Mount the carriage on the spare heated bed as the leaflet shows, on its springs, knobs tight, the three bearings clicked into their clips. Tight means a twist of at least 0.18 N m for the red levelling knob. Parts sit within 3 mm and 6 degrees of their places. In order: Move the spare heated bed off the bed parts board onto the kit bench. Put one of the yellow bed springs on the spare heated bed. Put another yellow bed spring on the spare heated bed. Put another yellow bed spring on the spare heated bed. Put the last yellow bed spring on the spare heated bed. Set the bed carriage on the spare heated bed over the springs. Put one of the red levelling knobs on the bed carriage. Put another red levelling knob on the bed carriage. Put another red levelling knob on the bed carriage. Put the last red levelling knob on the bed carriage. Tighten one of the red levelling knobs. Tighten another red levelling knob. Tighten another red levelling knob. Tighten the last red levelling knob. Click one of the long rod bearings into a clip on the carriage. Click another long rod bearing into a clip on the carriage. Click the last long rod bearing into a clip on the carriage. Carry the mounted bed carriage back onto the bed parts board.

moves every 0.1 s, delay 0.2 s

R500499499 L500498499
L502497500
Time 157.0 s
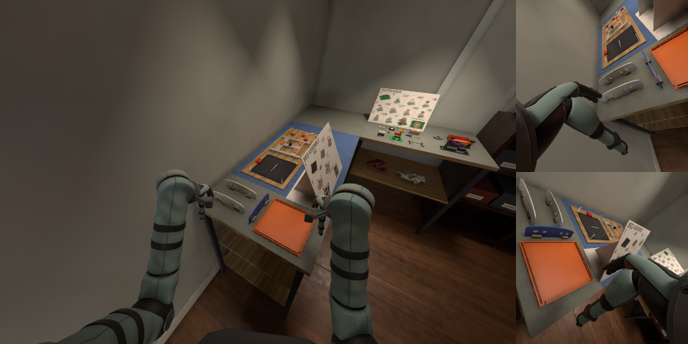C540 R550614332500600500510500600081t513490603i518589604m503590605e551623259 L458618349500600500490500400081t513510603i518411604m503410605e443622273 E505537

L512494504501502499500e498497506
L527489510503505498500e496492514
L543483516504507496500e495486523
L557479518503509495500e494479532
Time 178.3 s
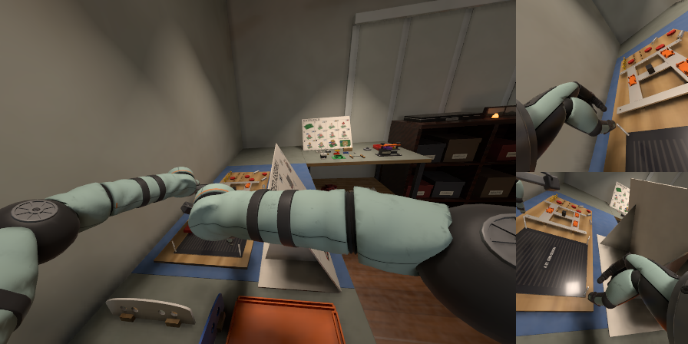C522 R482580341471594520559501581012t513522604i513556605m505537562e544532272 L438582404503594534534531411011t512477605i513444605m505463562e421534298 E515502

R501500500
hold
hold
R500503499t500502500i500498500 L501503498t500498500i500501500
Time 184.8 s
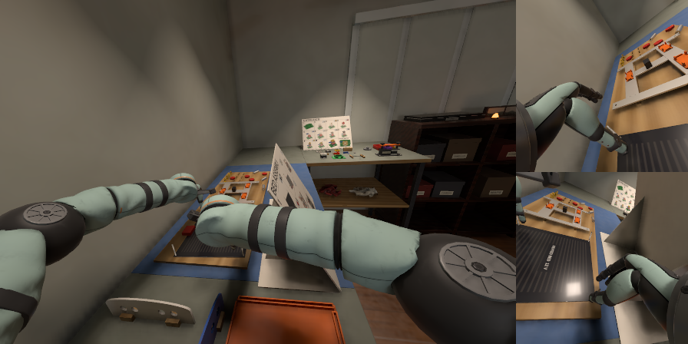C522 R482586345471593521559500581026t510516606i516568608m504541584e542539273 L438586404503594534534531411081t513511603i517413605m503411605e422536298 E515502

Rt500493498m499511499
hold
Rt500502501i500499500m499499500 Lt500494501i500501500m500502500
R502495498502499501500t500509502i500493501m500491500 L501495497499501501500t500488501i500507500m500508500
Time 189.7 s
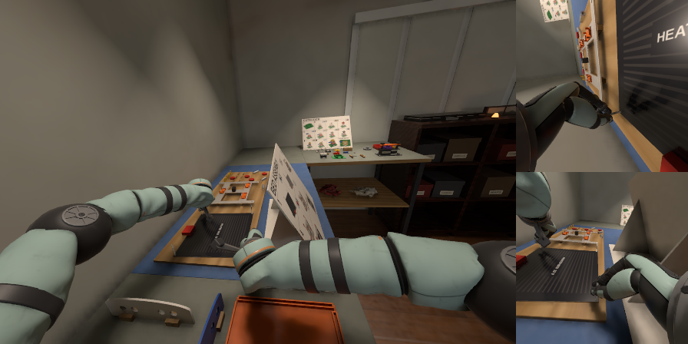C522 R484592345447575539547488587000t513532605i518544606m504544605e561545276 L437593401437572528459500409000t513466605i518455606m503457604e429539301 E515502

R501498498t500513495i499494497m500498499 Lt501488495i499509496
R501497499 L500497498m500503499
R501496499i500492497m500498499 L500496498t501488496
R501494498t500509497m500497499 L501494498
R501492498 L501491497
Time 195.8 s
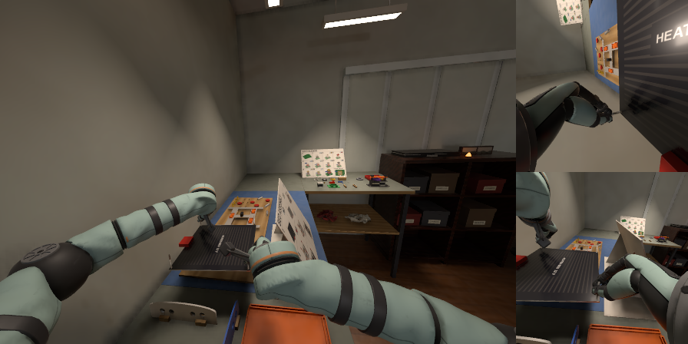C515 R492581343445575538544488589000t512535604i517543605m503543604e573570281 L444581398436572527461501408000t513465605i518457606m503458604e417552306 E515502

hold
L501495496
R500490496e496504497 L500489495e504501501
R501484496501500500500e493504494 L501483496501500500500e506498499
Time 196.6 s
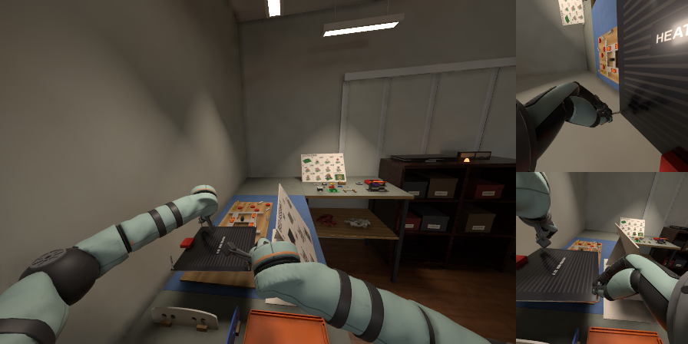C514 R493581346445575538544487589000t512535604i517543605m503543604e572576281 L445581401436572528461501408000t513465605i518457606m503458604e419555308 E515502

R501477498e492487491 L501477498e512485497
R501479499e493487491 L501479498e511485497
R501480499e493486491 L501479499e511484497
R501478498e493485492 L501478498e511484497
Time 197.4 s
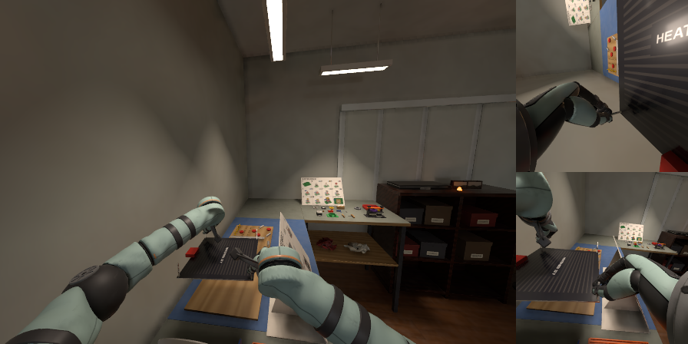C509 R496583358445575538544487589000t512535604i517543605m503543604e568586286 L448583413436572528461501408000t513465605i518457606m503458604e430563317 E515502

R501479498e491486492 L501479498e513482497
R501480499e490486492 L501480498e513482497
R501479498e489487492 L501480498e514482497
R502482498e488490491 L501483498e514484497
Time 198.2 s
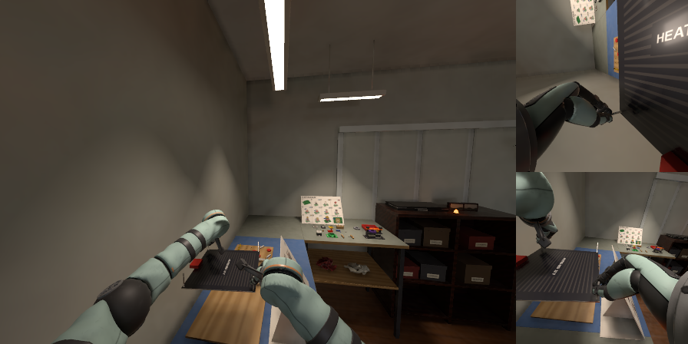C505 R498588367445575538544488589000t512535604i517543605m503543604e561596287 L451589422436572528461501408000t513465605i518457606m503458604e440568323 E515502

R502496499 L501495498
hold
E500501
E494514
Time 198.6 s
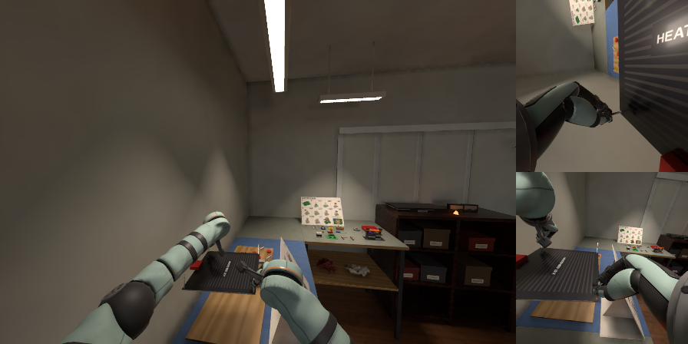C505 R499589367446575538544488589000t512535604i518544605m503543604e559598286 L451590423436572527461500408000t513465605i518457606m503458604e441569322 E515502

Lt501489496m501505497 E483540
E470568
R501497498 E464582
E468574
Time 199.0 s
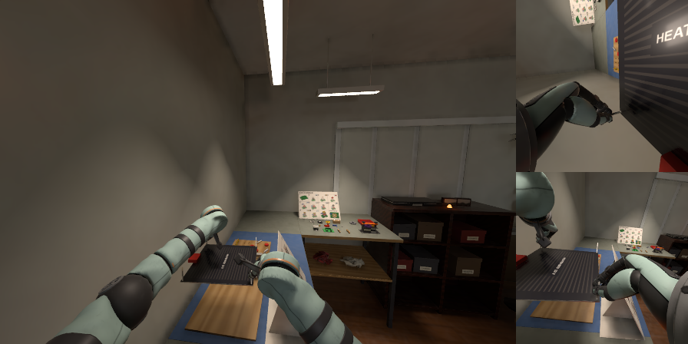C509 R495588367445575536542488590000t512535604i518544605m503543604e558597287 L446588421435572526463500407000t513465605i518457606m503458604e439568321 E514505

E479548
hold
hold
hold
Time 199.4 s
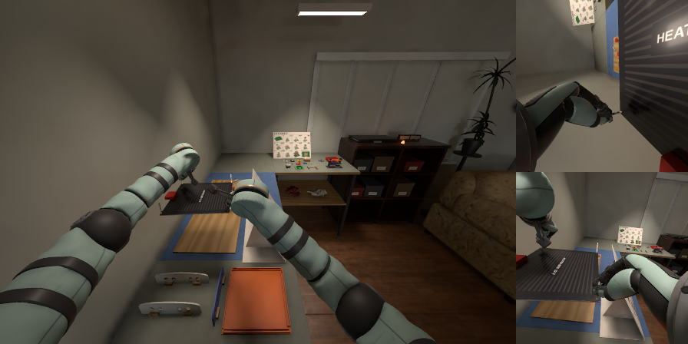C527 R477580365440575529530488595000t512535604i518544605m503543604e549589294 L421581412432572517476500403000t513465605i518457606m504458604e427561312 E506523

Rt501509497 L501497497500500500500
hold
hold
L502497497 B500499501
B499494504
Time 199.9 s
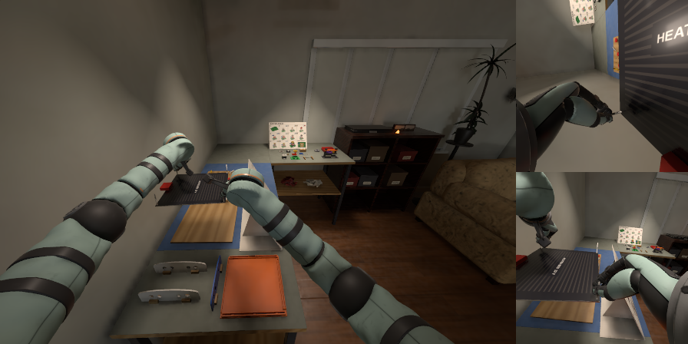C528 R475580365440575528529488595000t512535604i518544605m503543604e548589294 L418580411432572516477500403000t513465605i518457606m504458604e426560311 E505525

B499484510
B499473517
B499463523
B499454528
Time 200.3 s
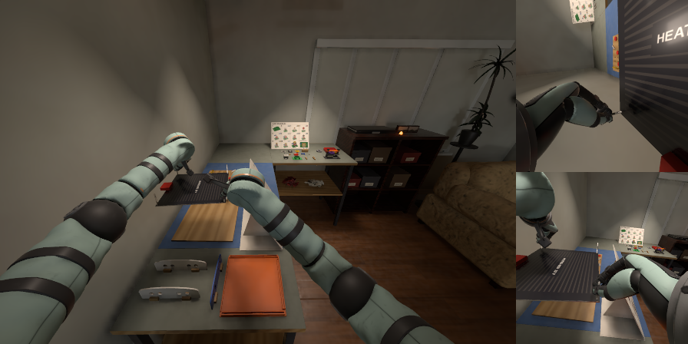C529 R476580364440575528529488595000t512535604i518543605m503543604e550589294 L419581411433572516477500403000t513465605i518457606m504458604e427560311 E505525

B499446532
B498440536
B498437539
B499435541
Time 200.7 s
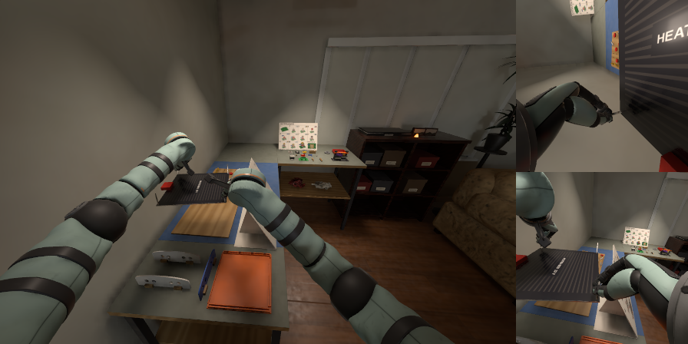C528 R476580365440575528529488595000t512535604i518543605m503543604e547589294 L419580411432572516477500403000t513465605i518457606m504458604e425560313 E505525

B499434541
B499436539
B499440537
B499445534
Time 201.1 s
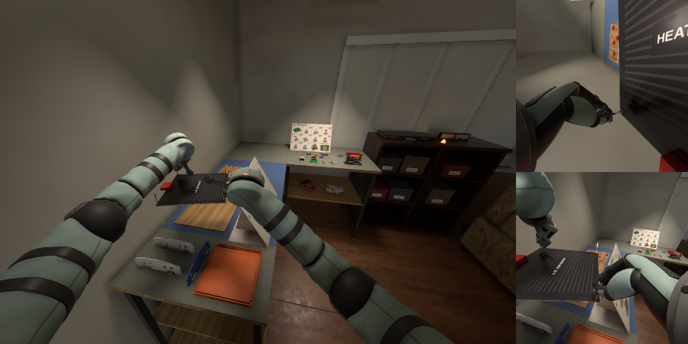C528 R475580365440575528529488595000t512535604i518543605m503543604e546589295 L418580411432572516477500403000t513465605i518457606m504458604e424560313 E505525

B499452529
B499461524
B499470518
B499481512
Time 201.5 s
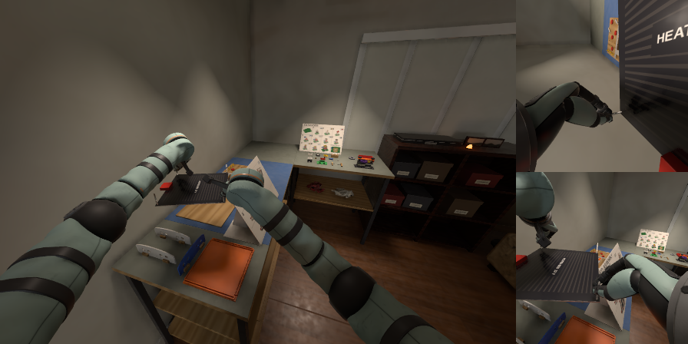C528 R474579365440575528529488595000t512535604i518543605m503543604e545588295 L418580411432572516477500403000t513465605i518457606m504458604e423560312 E505525

B500492506
B503494505
B507488509
B512479517
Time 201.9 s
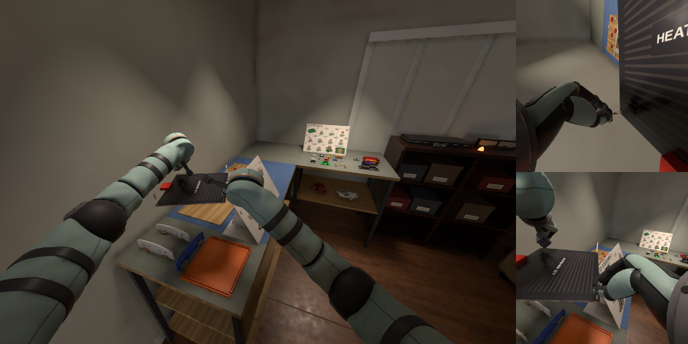C528 R474579365440575528529488595000t512535604i518543605m503543604e547589295 L418580411432572516477500403000t513465605i518457606m504458604e424560311 E505525

Lt502489496 B518470525
B523462531
B527455537
B531450541
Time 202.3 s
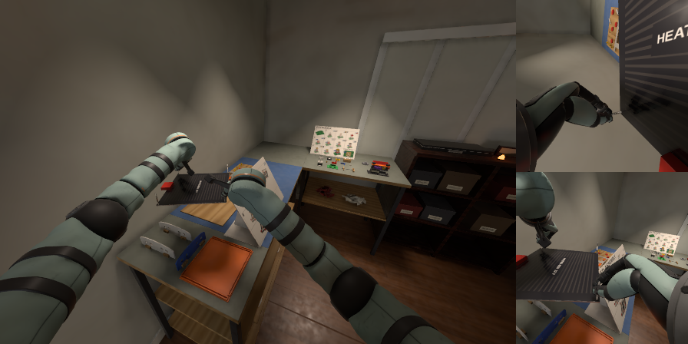C528 R476579365440575528529487595000t512535604i518543605m503543604e550589294 L420580412433572516477501403000t514465605i518457606m504458604e427560312 E505525

B533447544
B534445547
B535444547
B534445546
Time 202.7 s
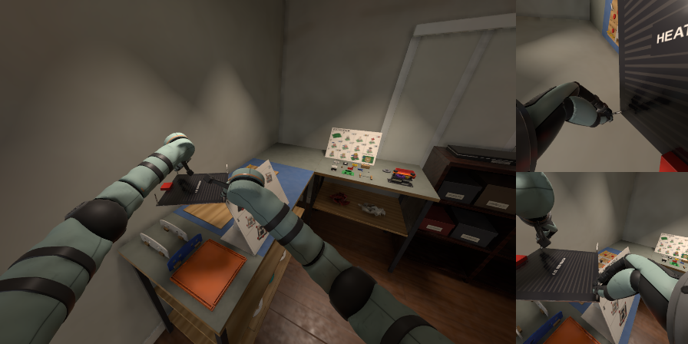C528 R475580365440575528529488595000t512535604i518543605m503543604e546589293 L418580411432572516477500403000t514465605i518457606m504458604e424560311 E505525

B532448543
B530452540
B526457535
B522464529
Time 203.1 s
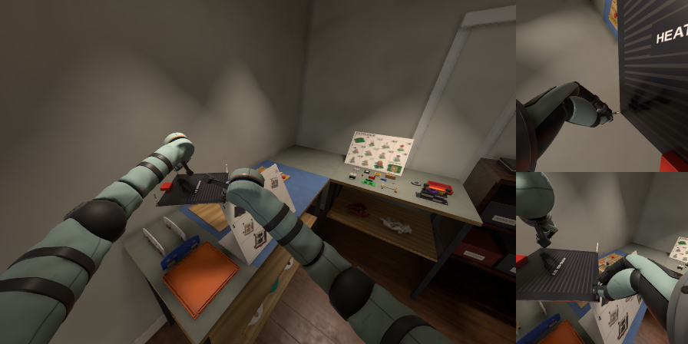C528 R474580365440575528529488595000t512535604i518543605m503543604e545589293 L418580411432572516477500403000t514465605i518457606m504458604e423560311 E505525

R497497497500500500500 B517472523
Lt500490496 B511481516
B505490508
B503496502
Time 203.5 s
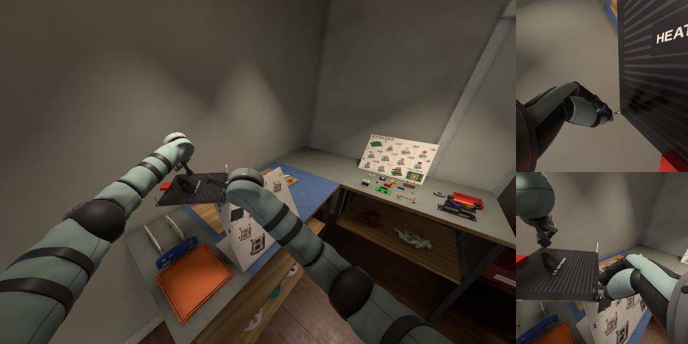C529 R474580364440575528529488595000t512535604i518543605m503543604e546588293 L418580411432572516477500403000t514465605i518457606m504458604e423560310 E505525

B505497500
B509493500
B513489500
B518485500
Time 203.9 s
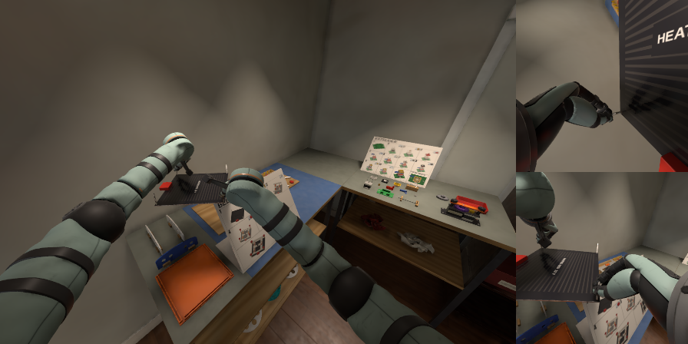C528 R475579365440575528529487595000t512535604i518543605m503543604e549589295 L418580411433572516477501403000t514465605i518457606m504458604e426560311 E505525

B523481500
B527478500
B531475500
B535472500
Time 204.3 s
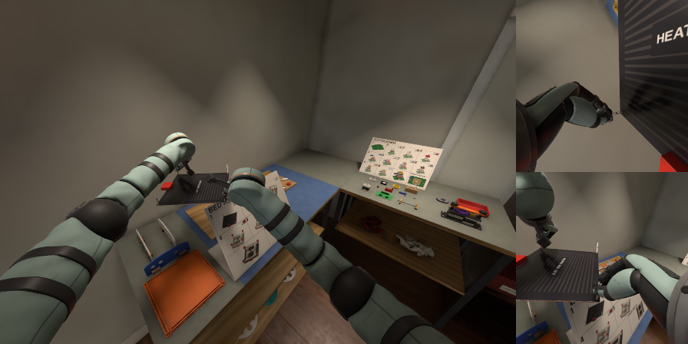C528 R475580365440575528529488595000t512535604i518543605m503543604e548589294 L419580411432572516477500403000t514465605i518457606m504458604e425560310 E505525

R501498498 B539469500
B542466500
B545463500
B547461500
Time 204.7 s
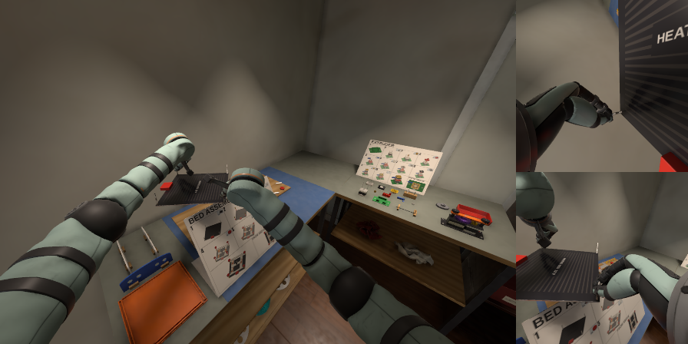C528 R475579365440575528529488595000t512535604i518543605m503543604e547589293 L419580411433572516477500403000t514465605i518457606m504458604e425560309 E505525

B549459500
B552458500
B554457500
B555456500
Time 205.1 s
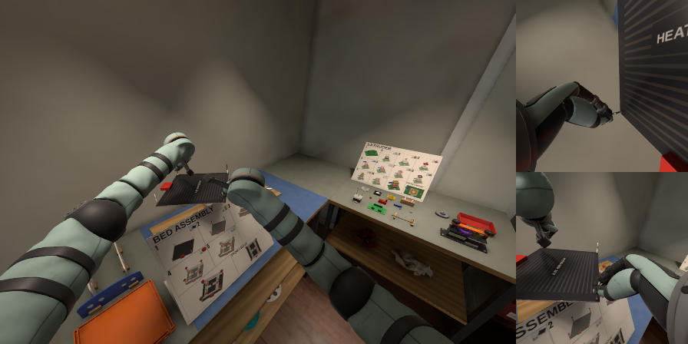C528 R475579365440575528529488595000t512535604i518543605m503543604e546589292 L419580411432572516477500403000t514465605i518457606m504458604e423560308 E505525

B555455500
B556454500
Lt499490496 B556454500
B556454501
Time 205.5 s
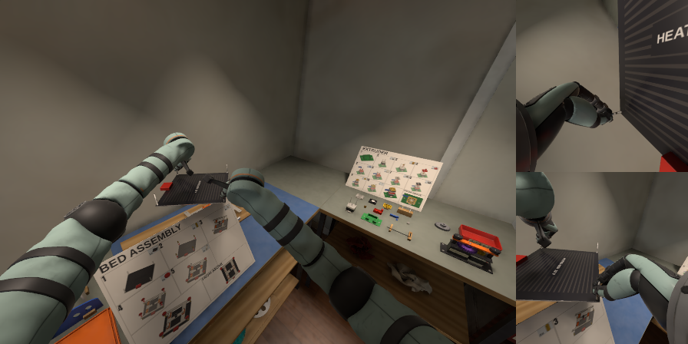C529 R475580365440575528529488595000t512535604i518543605m503543604e546588291 L419580411432572516477500403000t514465605i518457606m504458604e423560308 E505525

B555455501
B554456500
B553457500
B551459500
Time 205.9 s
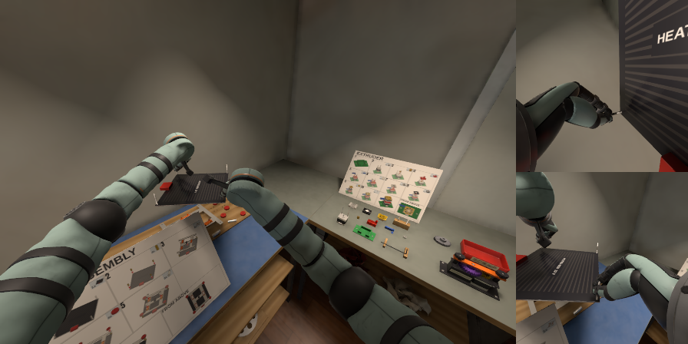C528 R475580365440575528529488595000t512535604i518543605m503543604e545589292 L418580411432572516477500403000t513466605i518457606m504458604e423560308 E505525

B549460500
B546462500
B543465500
B540468500
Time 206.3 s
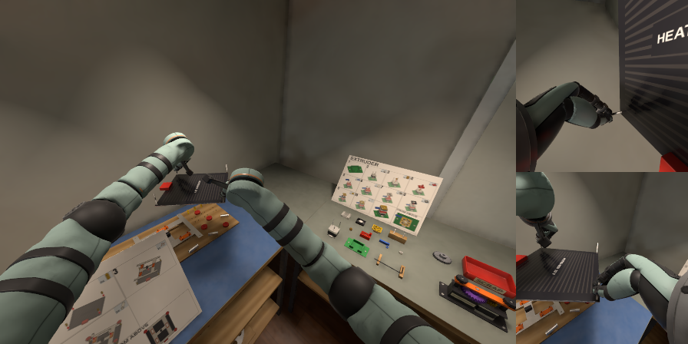C529 R475580364440575528529488595000t512535604i518543605m503543604e546589292 L418580411432572516477500403000t513466605i518457606m504458604e423560308 E505525

B537470500
B533473500
B529476500
B525480500
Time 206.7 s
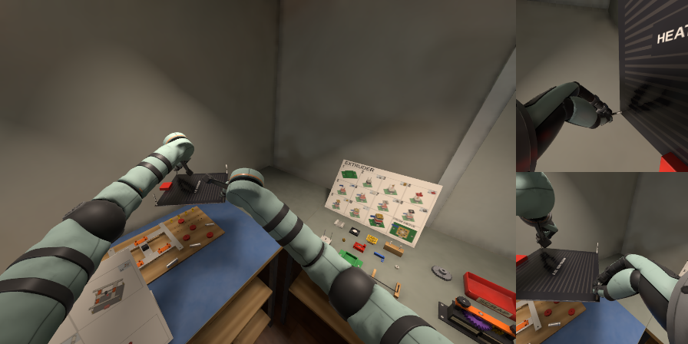C529 R475580364440575528529488595000t512535604i518543605m503543604e546589292 L418580411432572516477500403000t513466605i518457606m504458604e423560308 E505525

B520483500
B516487500
B512491500
B507494500
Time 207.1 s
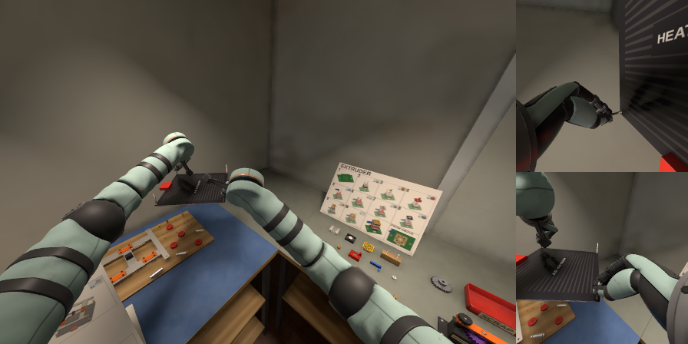C529 R474580364440575528529488595000t512535604i518543605m503543604e547589293 L418580411432572516477500403000t513466605i518457606m504458604e424560309 E505525

B503497500
B508496499
B520491497
B533485495
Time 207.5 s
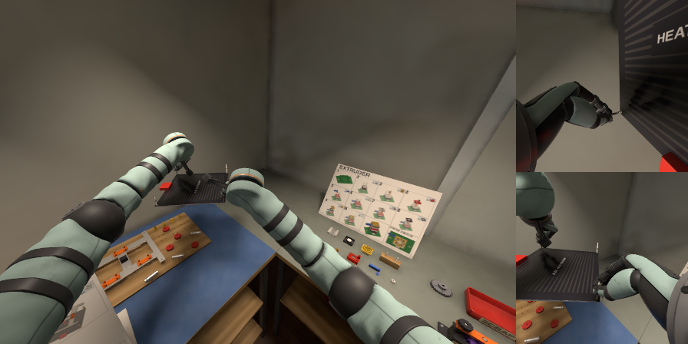C528 R475579364440575528529488595000t512535604i518543605m503543604e548589294 L418580411432572516477500403000t513466605i518457606m504458604e425560310 E505525

B542481494
B547478493
B548477492
B545479493
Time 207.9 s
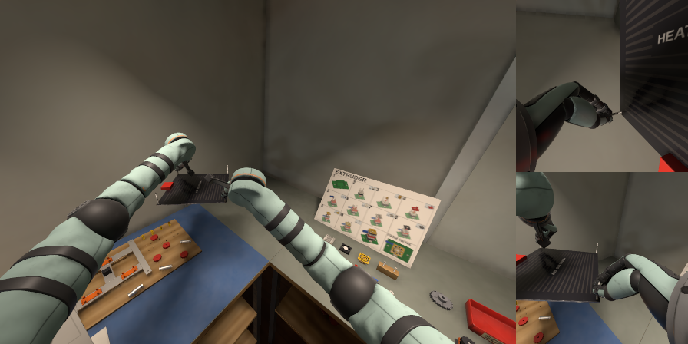C528 R476580366440575528529488595000t512535604i518543605m503543604e548589293 L419580412432572516477500403000t513466605i518457606m504458604e426560310 E505525

B538483494
B526488496
B513494498
hold
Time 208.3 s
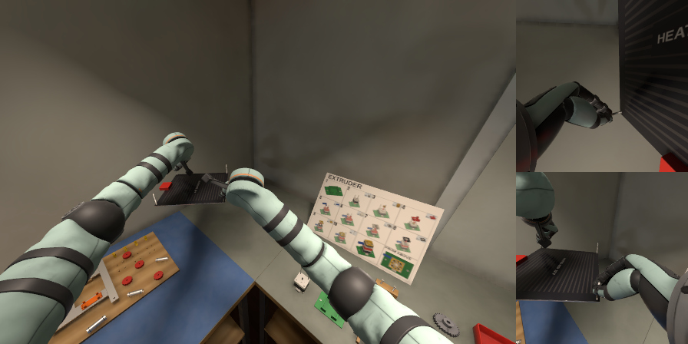C529 R474580363440575528529488595000t512535604i518543605m503543604e546588291 L418580410432572516477500403000t513466605i518457606m504458604e423560307 E505525

Lt501490497
hold
hold
hold
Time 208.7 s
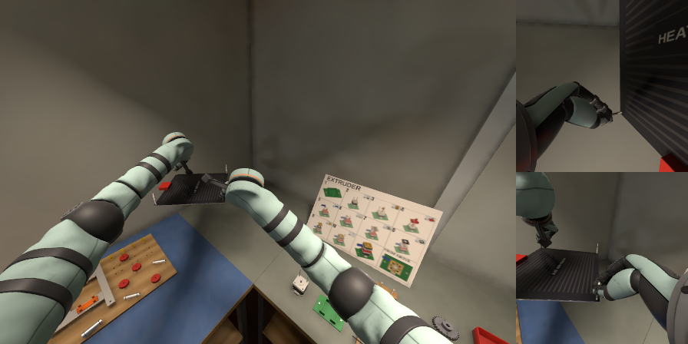C528 R475579364440575528529488595000t512535604i518543605m503543604e549589295 L418579411432572516477501403000t513466605i518457606m504458604e425560311 E505525

hold
hold
hold
hold
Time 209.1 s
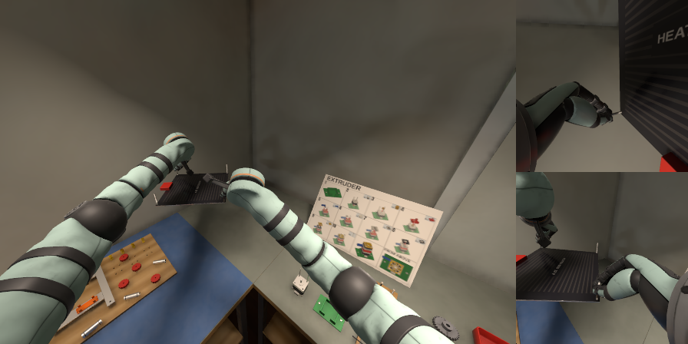C529 R475580365440575528529488595000t512535604i518543605m503543604e548588294 L418580411432572516477500403000t513466605i518457606m504458604e426560310 E505525

R501500498e504498504 L501500496
R502507500e511498508 L502507498e506512503
R503514500e514502511 L503514500e505522504
R503520500e515506512 L503520500e502528504
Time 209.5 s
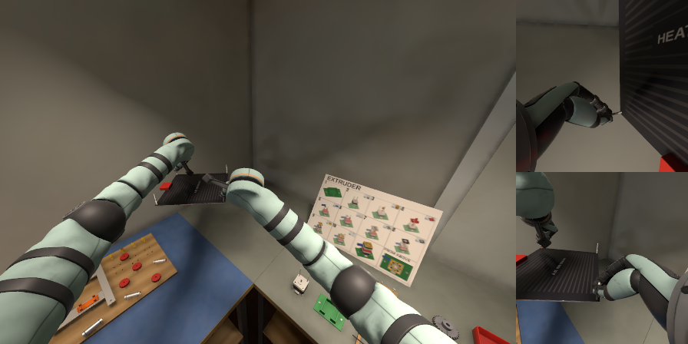C528 R475580365440575528529488595000t512535604i518543605m503543604e549588295 L418580411432572516477500403000t513466605i518457606m504458604e426560311 E505525

R502524500499500500500e514509512 L501525498e500533504
R501520498e510510511 L501521497500500500500e500530504
R500517497e508511510 L501517497e500527505
R501516498e507511510 L501515497500500501500e500526505
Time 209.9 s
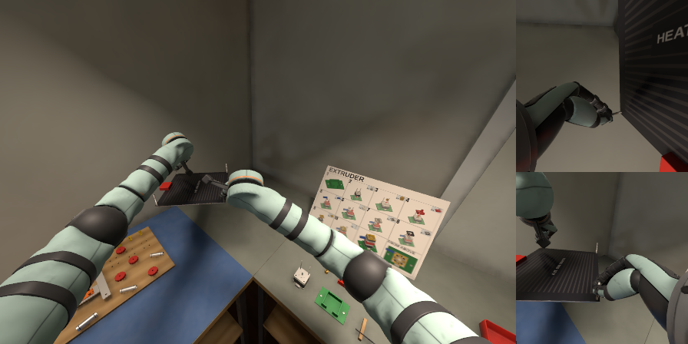C530 R475582362440575528529489595000t512535604i518543605m503543604e555582296 L418583408433572516477500403000t513466605i518457606m504458604e425563308 E505525

R502516498e507512510 L501516497e501527505
R502517498e507511510 L502517498e501527505
R502517499e507510510 L502517498e500527505
R501517498t501510496e505514509 L501517498e500528505
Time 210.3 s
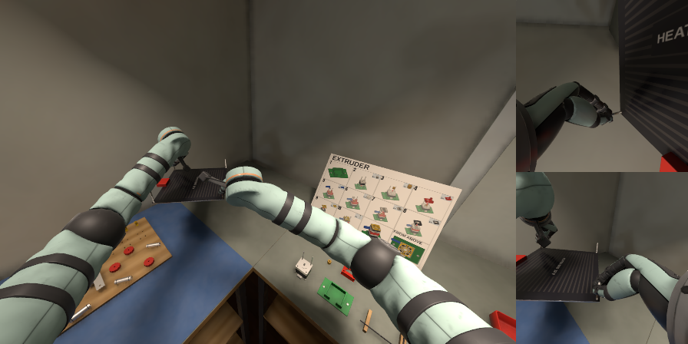C532 R474580357440575528529488595000t512535604i518543605m503543604e558577296 L418581403432572516477499403000t513466605i518457606m504458604e423566306 E505525

R501516498e502519508 L501516497e501528506
R501516498e501522507 L501515497e501529506
R501515497e500523508 L501514497e502529506
R501511497e499522508 L501511497e503528507
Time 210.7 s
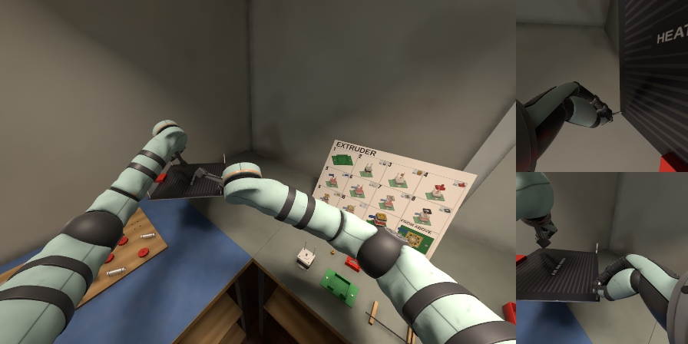C534 R474579352440575527529489595000t512535604i518543605m503543604e560574294 L417580398432572516477499403000t513466605i518457606m504458604e422569302 E505525

R501504497e499516508 L501504497e504522507
R501498497501500500500 L501497497501500500500e505510504
hold
hold
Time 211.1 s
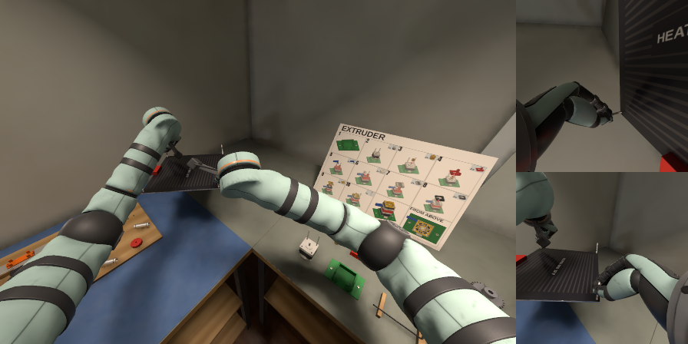C537 R473574346440575527529489595000t512535604i518543605m503543604e559573292 L417574392433572516477500403000t513466605i518457606m504458604e422572299 E505525

hold
hold
L502499499
Le490489500
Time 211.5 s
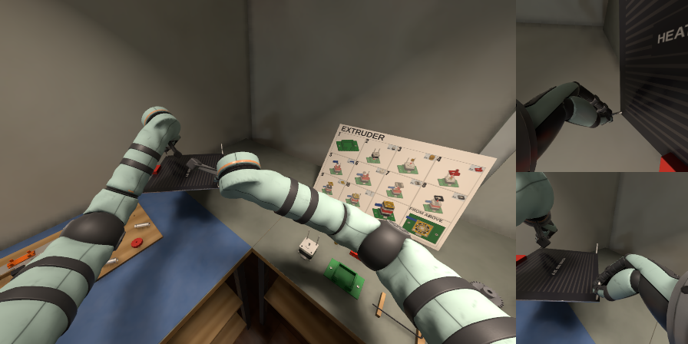C536 R473574347440575528529488595000t512535604i518543605m503543604e559573293 L417574393433572517477501403000t513466605i518457606m504458604e422573300 E505525

Le480479498
Ri499493498 Le480474498
Le484472498
L501497498500500500500e487472498
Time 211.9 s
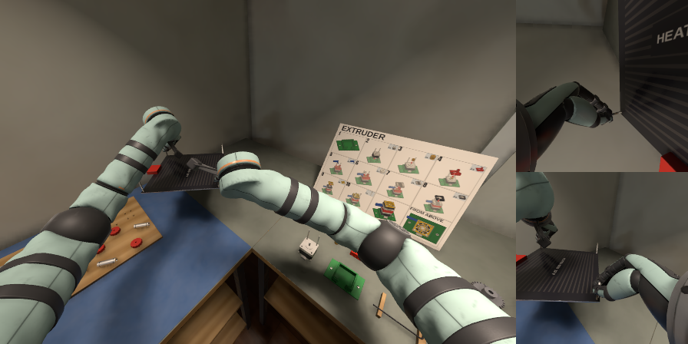C536 R473574346440575528529488595000t512535604i518543605m503543604e559573293 L417574393432572516477500403000t513466605i518457606m504458605e417569299 E505525

Le491471498
Le494471498
L501497498e496470497
Le500472499
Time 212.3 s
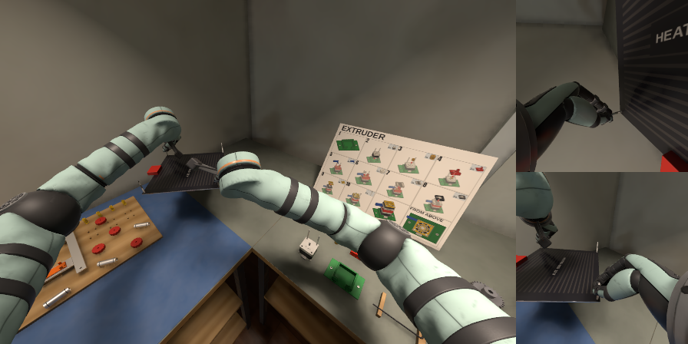C536 R473574346440575528529488595000t512534604i517542605m503543604e559573293 L417574393432571516477500403000t514466605i518457606m504458604e411557298 E505525

Le503473499
Le505474499
Le508475500
Le511475501
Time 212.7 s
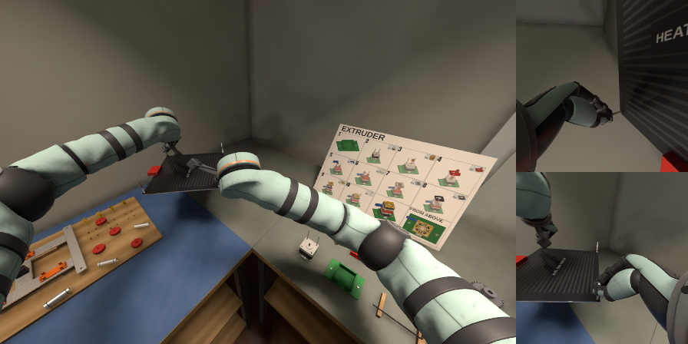C536 R473574347440575528529488595000t512534604i517542605m503543604e559573293 L417574393432572516477500403000t514466605i518457606m504458604e409544296 E505525

Le512475499
Le515477501
Re500498500 Le517479501
Le514487502
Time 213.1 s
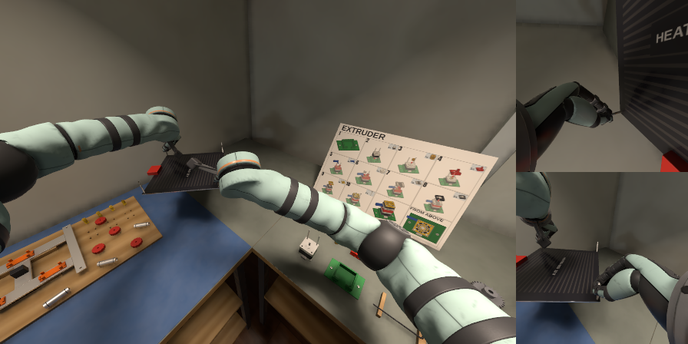C536 R473574346440575528529488595000t512534604i517542605m503543604e559573293 L417574393432572516477500403000t514466605i518457606m504458604e412531295 E505525

hold
hold
L500498498
hold
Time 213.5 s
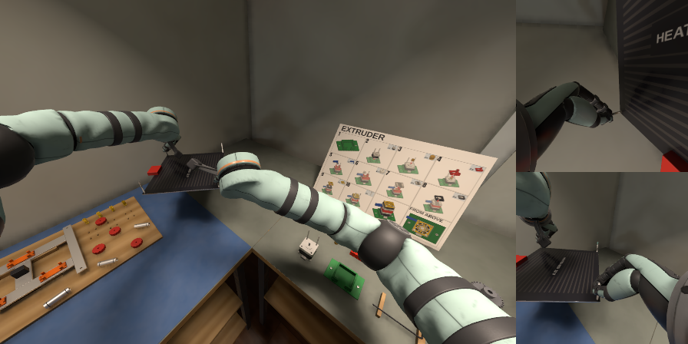C536 R473574347440575528529488595000t512534604i517542605m503543604e559573293 L417574393432572516477500403000t514466605i518457606m504458604e416525295 E505525

Re503496502
Re510478506
Re515460508
Rt501510497i500493497m501497498e514452506
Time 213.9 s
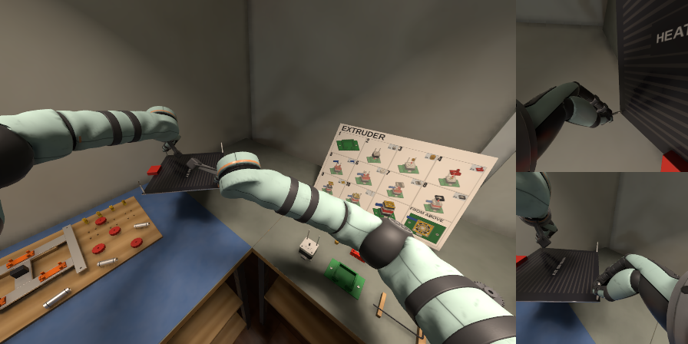C536 R473574346440575528529488595000t512534604i517542605m503543604e560572293 L417574393432572516477500403000t514466605i518457606m504458604e416525295 E505525

Re510451503
Re505450500
Re500450497
Re498458495
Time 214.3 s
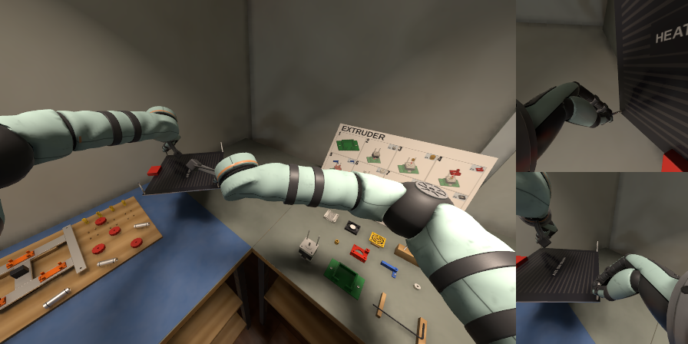C536 R473574346440575528529488595000t512534605i518542605m504543604e565553296 L417574393432572516477500403000t514466605i518457606m504458604e416525295 E505525

hold
hold
hold
R503499498500499500500 L501499496500499500500
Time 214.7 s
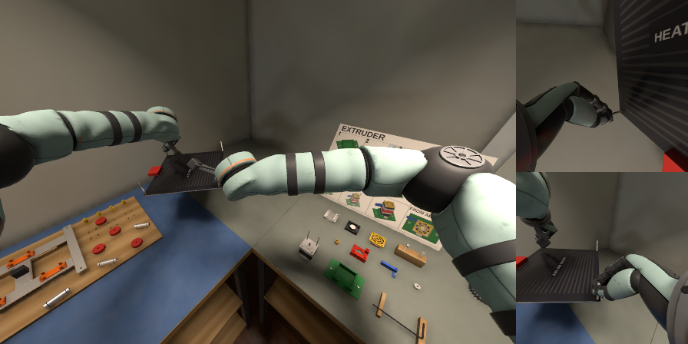C536 R473574346440575528529488595000t512534605i519542605m504543604e565537294 L417574393432572516477500403000t514466605i518457606m504458604e416525295 E505525

R504501498 L501501494
R505504497500497500500 L501504492500497501500
R507508496500496500500t502510496i498493497m500497499 L501507489500496501500
R510511497501495500500 L502510486501495500500
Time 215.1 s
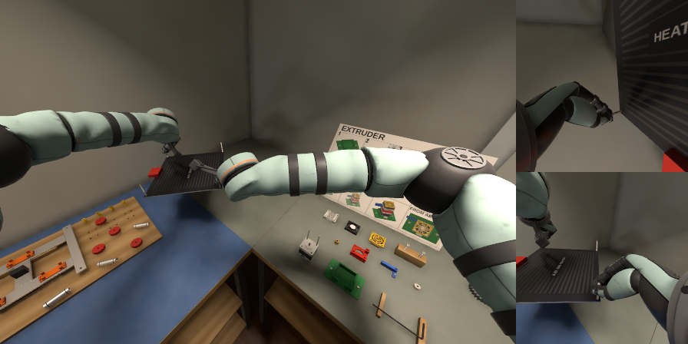C536 R474575346440575527528488595000t512534605i519542605m504543604e566537294 L417575391432572515478500402000t514466605i518457606m504458604e415525294 E505525

R512513497500494501500 L502512483501494500500
R512514496500493501500e516510499 L502514482500493500500
R511514496500493500500 L502514482499493500500
R511514496500493500500 L502514482499493501500
